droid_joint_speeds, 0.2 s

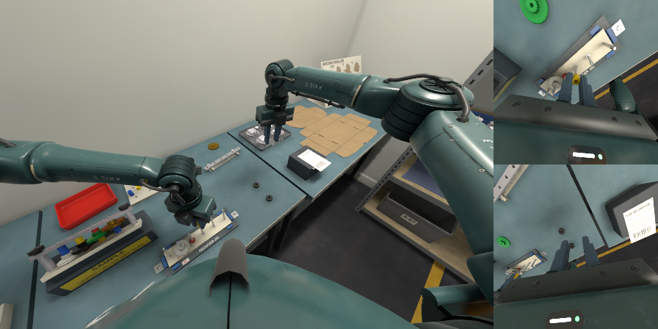R joints 96 20 -96 62 -84 89 -154, 583 -128 201, 0 -1 -100, 29 -96 1, 26. L joints 91 37 -109 123 -100 75 -113, 341 115 92, 0 1 -100, -34 -94 -1, 14. Torso joints 432. Base. Camera 111 -6 543, 71 -5 -70, -7 -100 0

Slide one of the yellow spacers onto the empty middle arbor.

[0.00, 0.00, 0.00, 0.00, 0.00, 0.00, 0.00, 0.76, -0.01, -0.02, -0.03, -0.01, -0.02, -0.02, -0.25, 1.00, 0.000, 0.000, 0.000, 0.00]
